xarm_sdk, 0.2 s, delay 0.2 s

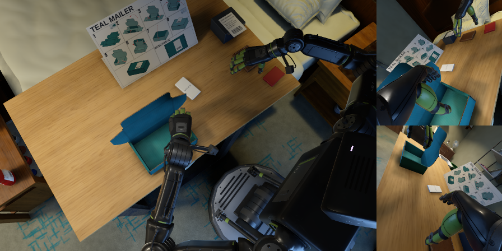R 453 -306 126, 11 10 -99, 72 68 15, 96, tips 15 -12 123, 21 106 124, 4 106 125, -13 107 122, -28 104 102. L 480 52 165, 12 -12 -99, -61 77 -17, 80, tips 15 1 125, 21 -94 125, 4 -94 125, -13 -94 122, -27 -93 108. Base. Camera 286 276 1125, 19 -24 -95, -77 -64 1
right.set_servo_cartesian([452.8, -305.6, 126.3, 171.4, 0.3, 133.2])
right.set_gripper_position(850)
right.move_thumb(15.4, -12.2, 122.7)
right.move_index(21.0, 105.6, 124.3)
right.move_middle(4.1, 106.0, 125.4)
right.move_ring(-12.8, 107.1, 121.9)
right.move_little(-28.4, 104.4, 102.2)
left.set_servo_cartesian([479.8, 51.6, 165.5, -170.2, 0.9, -141.6])
left.set_gripper_position(711)
left.move_thumb(14.9, 0.9, 124.6)
left.move_index(20.7, -94.4, 125.2)
left.move_middle(4.0, -94.4, 124.9)
left.move_ring(-12.8, -94.3, 122.1)
left.move_little(-26.9, -93.0, 107.7)
base.move(0.0, 0.0, 0.0)

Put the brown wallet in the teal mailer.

right.set_servo_cartesian([478.7, -367.6, 110.6, 175.6, 0.9, 149.6])
right.set_gripper_position(845)
right.move_thumb(15.3, -12.3, 122.6)
right.move_index(21.0, 105.8, 124.2)
right.move_ring(-12.7, 107.1, 121.9)
right.move_little(-28.5, 104.6, 102.2)
left.set_servo_cartesian([479.5, 51.7, 165.5, -170.1, 0.8, -141.6])
left.set_gripper_position(714)
left.move_thumb(15.0, 1.2, 124.4)
left.move_middle(4.0, -94.5, 124.8)
left.move_ring(-12.8, -94.5, 122.1)
left.move_little(-27.5, -95.3, 106.9)
base.move(0.0, 0.3, 0.0)
